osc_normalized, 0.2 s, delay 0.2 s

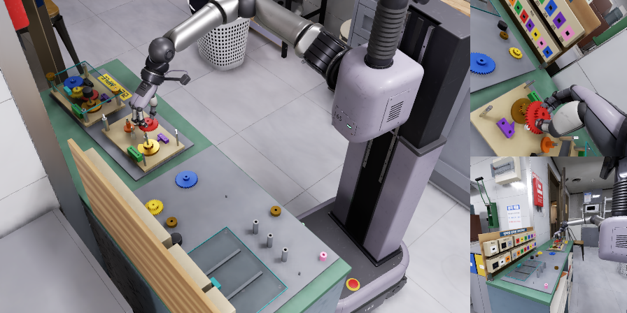R 535 -342 109, -1 0 -100, 95 32 0, 16, tips 12 23 104, 20 52 106, 5 52 105, -8 36 47. Base. Camera 845 648 1054, -35 -58 -74, -85 52 0

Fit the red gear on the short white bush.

[0.001, -0.001, -0.005, 0.000, 0.000, 0.000, 0.96, 0.000, 0.000, 0.000, 0.000, 0.000, 0.000, 0.000, 0.000, 0.000, 0.000, 0.000, 0.000, 0.000, 0.000, 0.000]
